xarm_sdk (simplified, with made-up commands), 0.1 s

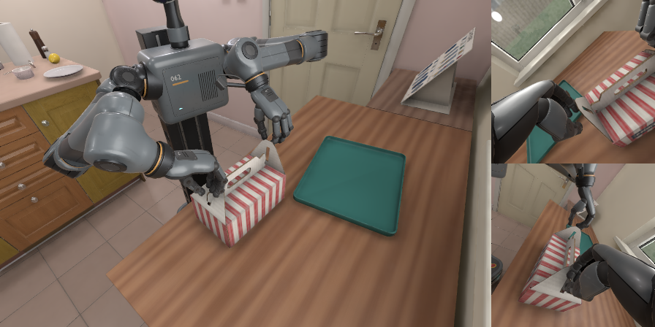R 562 -195 159, 1 11 -99, 6 99 11, 6, tips 17 36 124, 25 58 124, 6 58 124, -14 59 121. L 509 36 167, -1 0 -100, -98 -17 1, 19, tips 17 -29 123, 25 -65 125, 6 -65 124, -14 -66 121. Base. Camera 925 -314 539, -64 41 -65, 57 82 -5
right.set_servo_cartesian([562.2, -195.3, 158.5, 173.8, 0.3, 176.6])
right.set_gripper_position(55)
right.move_thumb(16.8, 35.6, 123.5)
right.move_index(24.5, 58.4, 124.4)
right.move_middle(5.6, 58.3, 124.2)
right.move_ring(-13.6, 58.9, 121.0)
left.set_servo_cartesian([508.6, 36.0, 166.5, 179.7, 0.3, -80.0])
left.set_gripper_position(169)
left.move_thumb(16.7, -29.0, 123.3)
left.move_index(25.1, -64.7, 125.0)
left.move_middle(5.6, -64.5, 124.4)
left.move_ring(-14.2, -65.6, 121.0)
base.move(0.0, 0.0, 0.0)

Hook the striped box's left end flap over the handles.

right.set_servo_cartesian([561.7, -195.7, 158.6, 173.8, 0.3, 176.6])
right.set_gripper_position(58)
right.move_thumb(16.6, 35.7, 124.1)
right.move_index(25.0, 58.9, 125.1)
right.move_middle(5.6, 58.4, 124.2)
right.move_ring(-13.6, 58.8, 121.3)
left.set_servo_cartesian([513.2, 9.0, 173.2, 179.8, 0.3, -80.0])
left.set_gripper_position(170)
left.move_thumb(16.6, -29.1, 123.2)
left.move_index(25.2, -64.7, 125.1)
left.move_middle(5.6, -64.2, 124.1)
left.move_ring(-14.2, -65.8, 121.0)
